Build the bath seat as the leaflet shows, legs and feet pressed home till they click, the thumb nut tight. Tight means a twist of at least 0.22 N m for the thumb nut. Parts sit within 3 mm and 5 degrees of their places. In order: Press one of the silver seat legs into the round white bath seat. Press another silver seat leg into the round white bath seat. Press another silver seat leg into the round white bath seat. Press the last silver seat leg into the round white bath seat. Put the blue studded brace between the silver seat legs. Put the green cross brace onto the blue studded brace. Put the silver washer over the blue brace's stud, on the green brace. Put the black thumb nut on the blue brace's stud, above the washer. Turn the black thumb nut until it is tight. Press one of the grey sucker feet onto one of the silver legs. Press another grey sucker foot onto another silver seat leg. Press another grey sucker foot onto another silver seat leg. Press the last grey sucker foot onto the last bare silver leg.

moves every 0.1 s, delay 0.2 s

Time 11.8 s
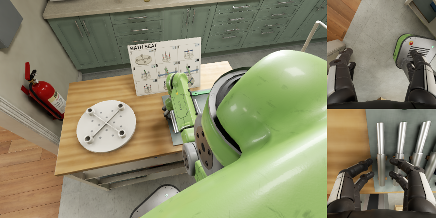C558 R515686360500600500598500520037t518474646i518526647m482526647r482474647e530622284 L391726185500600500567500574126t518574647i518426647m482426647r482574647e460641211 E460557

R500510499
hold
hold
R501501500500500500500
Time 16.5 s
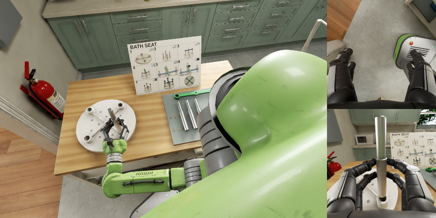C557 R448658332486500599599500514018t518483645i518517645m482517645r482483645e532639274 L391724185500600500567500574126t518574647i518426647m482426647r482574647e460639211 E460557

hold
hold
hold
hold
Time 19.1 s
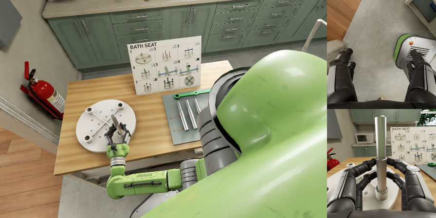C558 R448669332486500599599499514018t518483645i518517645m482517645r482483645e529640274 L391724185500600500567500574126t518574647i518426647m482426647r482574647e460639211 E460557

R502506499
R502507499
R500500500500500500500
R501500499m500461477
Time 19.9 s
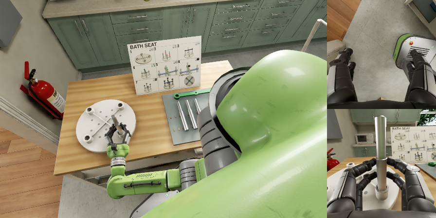C558 R448670332486499599599500514018t519483645i518517645m482517645r482483645e528641273 L391724185500600500567500574126t518574647i518426647m482426647r482574647e460639211 E460557

R501498499499500499500
R501497499
R501497499500500500500
hold
hold
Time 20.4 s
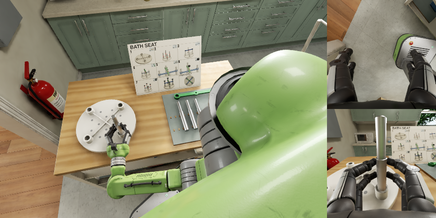C558 R449670332486500599599499514018t518483645i518517645m482517645r482483645e529640273 L391724185500600500567500574126t518574647i518426647m482426647r482574647e460639211 E460557

hold
R501497499
hold
hold
hold
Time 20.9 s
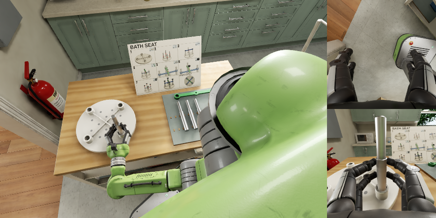C558 R449670332486500599599499514018t518483645i518517645m482517645r482483645e529640273 L391724185500600500567500574126t518574647i518426647m482426647r482574647e460639211 E460557

R502502499t500515494i500478491m500479491r500522491
R502504499t500499500i500499500m500499500r500501500
R501503499i500501500m500501500r500499500
Rt500499500i500501500m500501500r500499500
Rt500499500i500501500m500501500r500499500
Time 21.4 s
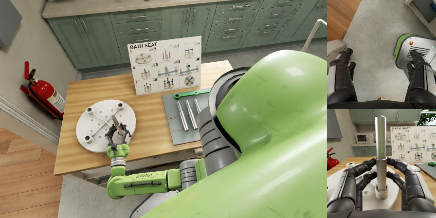C558 R448670332486500599599500514020t518482646i518518646m482518646r482482646e528641274 L391724185500600500567500574126t518574647i518426647m482426647r482574647e460639211 E460557

Rt500498500i500501500m500501500r500498500
Rt500493500i500506500m500506500r500493500
Ri500507500m500507500
Ri500505500
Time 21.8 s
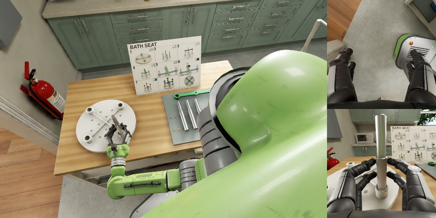C557 R448671332486500599599499514024t518480646i518520646m482520646r482480646e528641274 L391724185500600500567500574126t518574647i518426647m482426647r482574647e460639211 E460557

hold
R501500500
Rt500499501m500500501
hold
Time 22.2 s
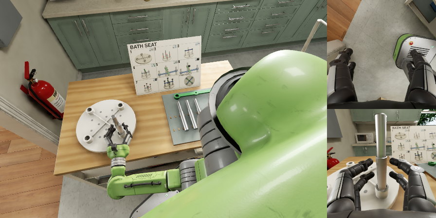C557 R448671332486500599599499514037t518474646i518526646m482527646r482474646e528641274 L391724185500600500567500574126t518574647i518426647m482426647r482574647e460639212 E460557

Rr500499500
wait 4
R502500500
hold
hold
hold
R501498497
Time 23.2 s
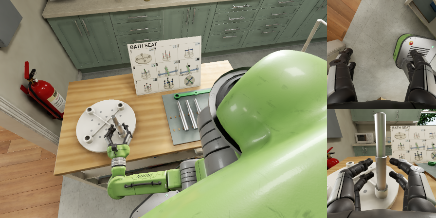C557 R449671332486500599599499514038t518473647i518526646m482527647r482473646e528641274 L391724185500600500567500574126t518574647i518426647m482426647r482574647e460639211 E460557

R501496493
R502490484
R504485477
R508482474496500500500
R511482476494501499500
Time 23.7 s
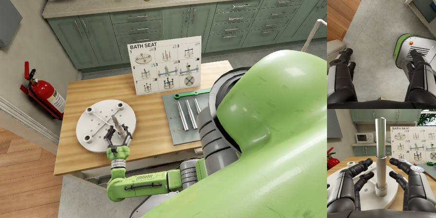C558 R449669329485500599599499515038t518473647i518526646m482527647r482473646e529640273 L391724185500600500567500574126t518574647i518426647m482426647r482574647e460639211 E460557

R509488485495501499500
Re503504501 Le500499500
Rt500501500r500501501
R508499499494501499500
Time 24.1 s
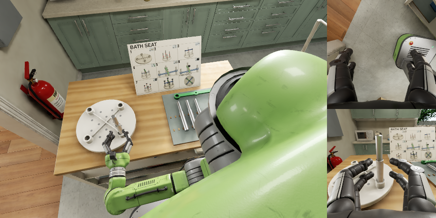C557 R452663320486506599599499515038t518473647i518526646m482527647r482473646e533639274 L391724185500600500567500574126t518574647i518426647m482426647r482574647e460639212 E460557

R520498498485502498500r500501500e519498505 Le500499500
R529500501478503497500
R534503506474504497500
R536504514473504495500
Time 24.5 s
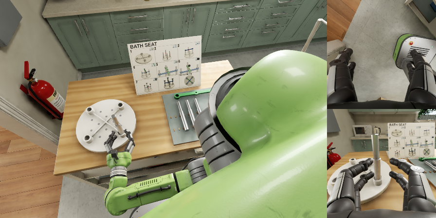C557 R458662319488520597599499513037t518474647i518526646m482527647r482474647e541638276 L391723185500600500567500574126t518574647i518426647m482426647r482574647e460638211 E460557

R536505522473504494500
R537505531473504493500
R539505539473504493500
R540505544474504492500
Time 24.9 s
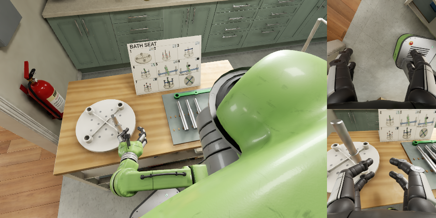C557 R470665324494552585600496509037t518474647i518526646m482527647r482474647e550634275 L391723185500600500567500574126t518574647i518426647m482426647r482574647e460638211 E460557

R541505546474504492500
R541506547474503491500
R541506548474503491500
R543506545474502493500
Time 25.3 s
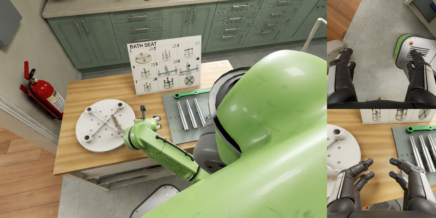C557 R489668344507583555599487507037t518474647i518526646m482527647r482474647e542632265 L391723186500600500567500574126t518574647i518426647m482426647r482574647e460638212 E460557

R546506540475501496500
R551507529478499501500
R556507518481497506500
R552508507485496509500
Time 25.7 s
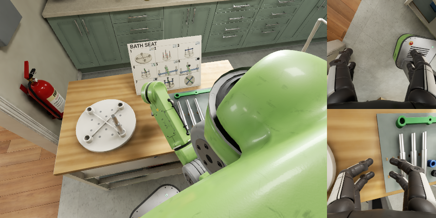C558 R505671358515596525598482510037t518474647i518526646m482527647r482474647e531629276 L391723185500600500567500574126t518574647i518426647m482426647r482574647e460638211 E460557

R543509502489496509500
R528509499493497506500
R514508500497498503500
R505505499
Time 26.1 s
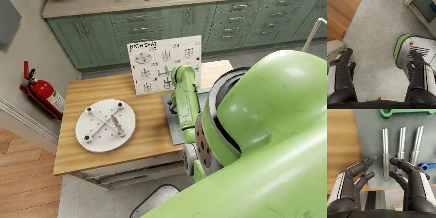C558 R526675362501600502598499519037t518474647i518526646m482527647r482474647e531625286 L391723185500600500567500574126t518574647i518426647m482426647r482574647e459638211 E460557

R501502499
hold
hold
hold
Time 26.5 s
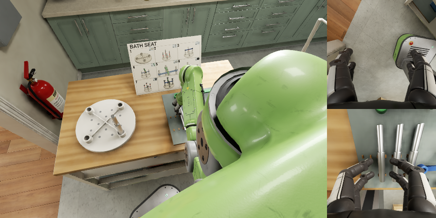C558 R528677362500600500598500520037t518474647i518526646m482527647r482474647e531626286 L391723185500600500567500574126t518574647i518426647m482426647r482574647e460638211 E460557

hold
R500504500e500497500 Le498493499
R500509500
R501516499
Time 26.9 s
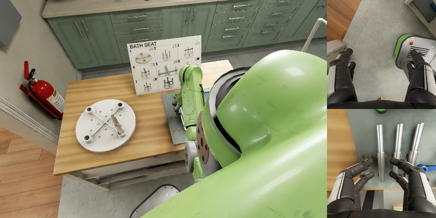C558 R528678362500600500598500520037t518474647i518526646m482527647r482474647e531626286 L391723185500600500567500574126t518574647i518426647m482426647r482574647e460638211 E460557

R501523498
R501524499
R500523499500501500500
R500517499
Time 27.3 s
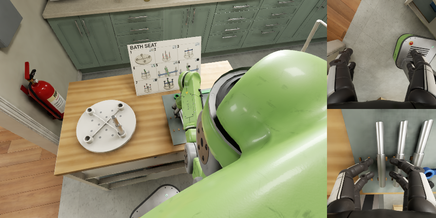C558 R528687362500600500598500520037t518474647i518526646m482527647r482474647e531628285 L391725185500600500567500574126t518574647i518426647m482426647r482574647e459638211 E460557

R500510500
R500504500
Ri500500501
hold
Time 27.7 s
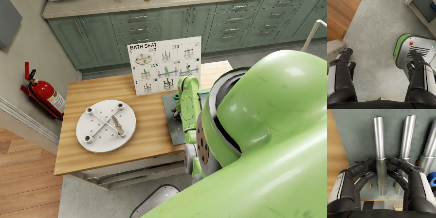C558 R528693362500600500598500519036t518474647i518526646m482527647r482474647e531631286 L391725185500600500567500574126t518574647i518426647m482426647r482574647e459638211 E460557

Rt500503500i500498501m500497500r500503500
Rt500509500i500493500m500491500r500508500
R501500499t500512500i500488500m500487500r500512500
Rt500504499i500494499m500495499r500505499
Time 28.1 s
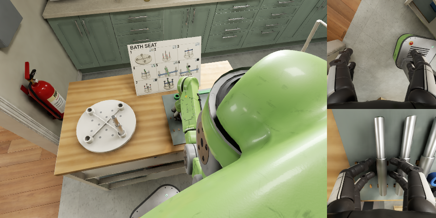C558 R528693362500600500598500519031t518477647i518524647m482524647r482477647e531631285 L391725185500600500567500574126t518574647i518426647m482426647r482574647e459638211 E460557

Rt500513494i500480492m500481492r500518492
Rt500524487i500466481m500466481r500532482
Rt500530483i500459474m500459474r500540475
Rt500528485r500538477
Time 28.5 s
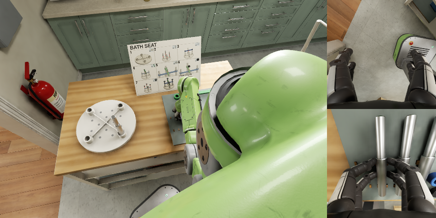C558 R528693362500600500598500519019t518483646i518518646m482518646r482483645e531631285 L391724185500600500567500574126t518574647i518426647m482426647r482574647e459638211 E460557

Rm500460475
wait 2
R500494499
R499487500
R499476501501500500500
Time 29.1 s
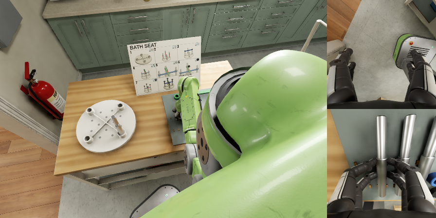C558 R528693362500600500598500519018t519484645i518518646m482518646r482484645e531631285 L391724185500600500567500574126t518574647i518426647m482426647r482574647e459638211 E460557

R499468503502501499500
R499464509505504499500
R497465517510507498500
R496471526515510497500
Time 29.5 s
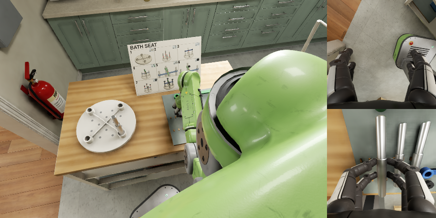C558 R528683363501600502598499518018t519484645i518518646m482517646r482484645e531629285 L391725185500600500567500574126t518574647i518426647m482426647r482574647e459638211 E460557

R494476533519513497500
R493479537522514497500
R493480539523515497500
R493481539523515496500
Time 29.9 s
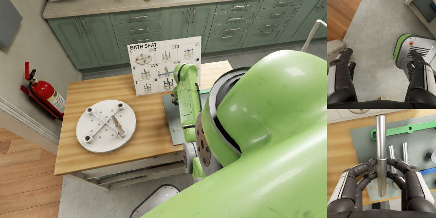C558 R526671376506597524600493501018t519484645i518518646m482517646r482484645e530628286 L391725185500600500567500574126t518574647i518426647m482426647r482574647e459638211 E460557

R493481539524515496500
R492482535524514497500
R490483530525513497500
R487485521526509497500
